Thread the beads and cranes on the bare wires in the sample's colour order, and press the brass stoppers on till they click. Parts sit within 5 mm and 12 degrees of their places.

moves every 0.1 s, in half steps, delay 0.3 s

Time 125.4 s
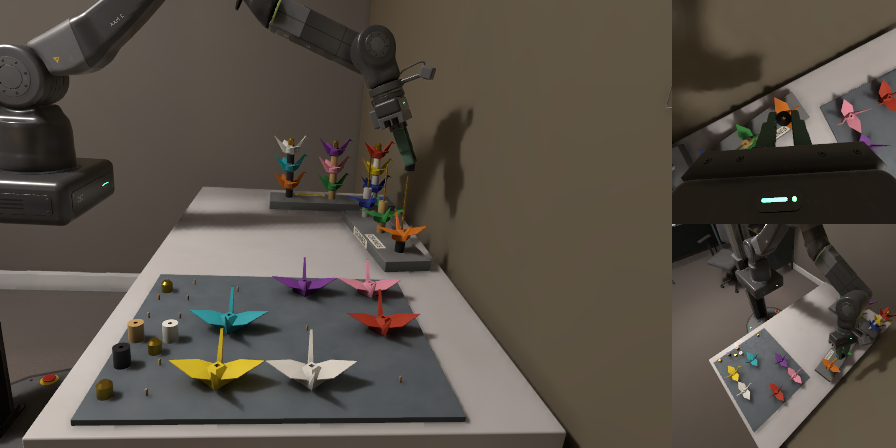C517 R541539487541591488471500404020e434447503

R480494501
R488496500
hold
R496498501
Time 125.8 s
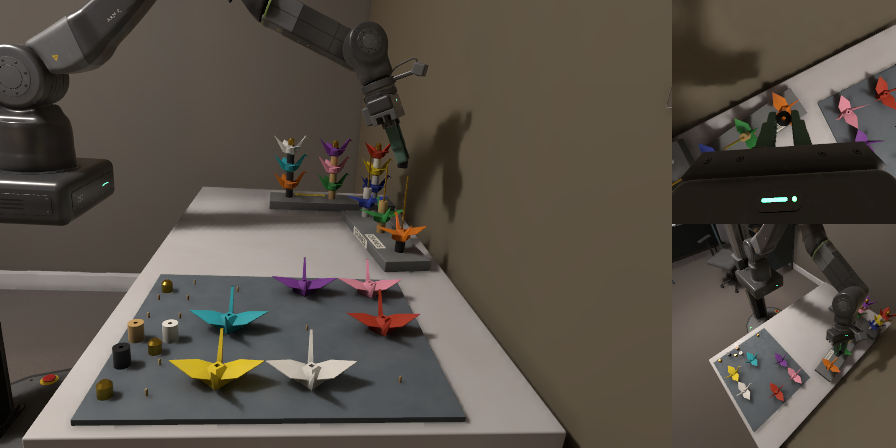C517 R537538486541591488471500404020e431443503

hold
hold
R506498499
R516498500
R522502501
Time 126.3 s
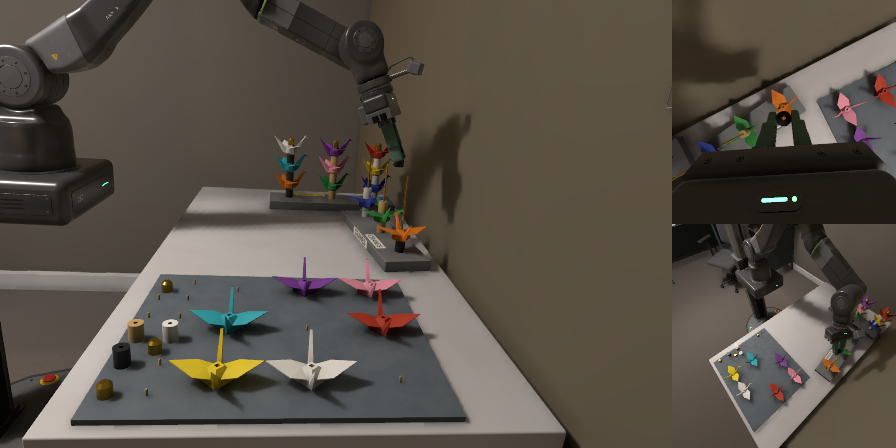C517 R535538486541591488471500404020e430442503

R520504501
R512504502
R506502501
hold
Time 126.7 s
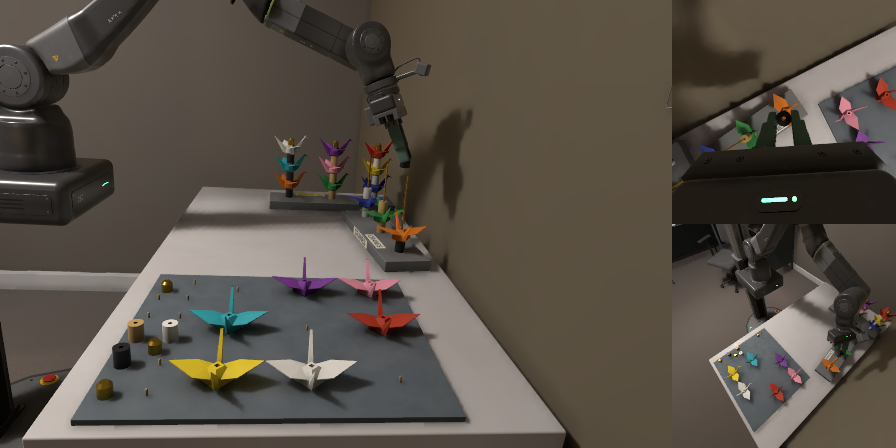C517 R539538487540591488471500404020e432444503

R500500500
hold
hold
R498504498
R498510498
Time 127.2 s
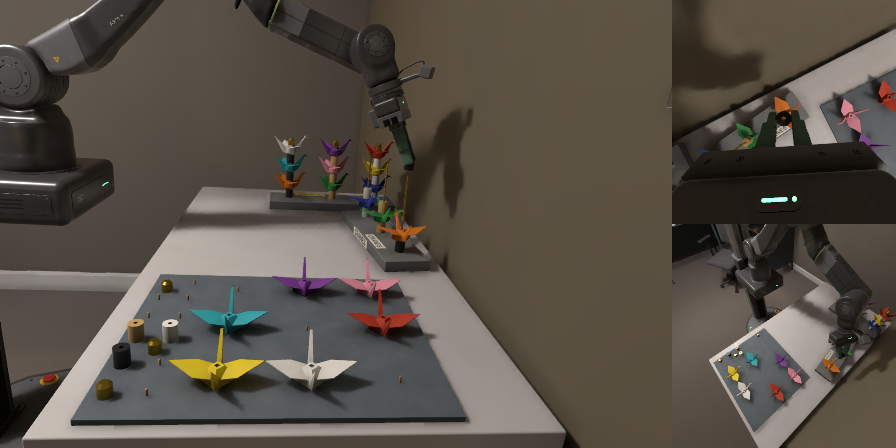C517 R541539487541591488471500404020e434446503

R498514498
R498514500
R498516500
R498520500
